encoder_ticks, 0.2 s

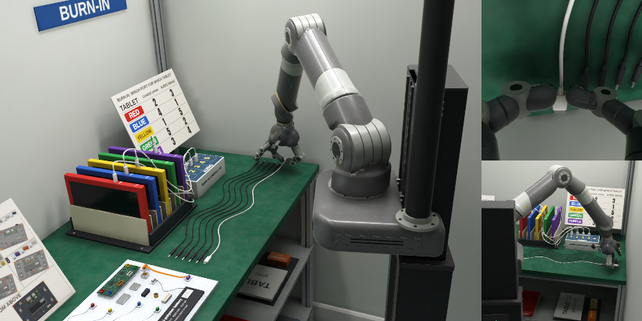R joints 62 51 -6 91 -4 26 -53, 316 -626 34, 5 -27 -96, 93 -34 15, 8, tips 0 -18 158, 30 107 170, 0 14 160, -30 108 170. Torso joints 784. Base. Camera 108 1139 854, 19 -89 -41, -98 -18 -6
2753,2630,1979,3079,1998,2347,1448,8,0,-18,158,30,107,170,0,14,160,-30,108,170,784,0,0,2048

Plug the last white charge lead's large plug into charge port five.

2753,2629,1979,3078,1997,2349,1448,0,0,-9,153,30,99,174,0,0,152,-30,102,173,784,0,0,2048
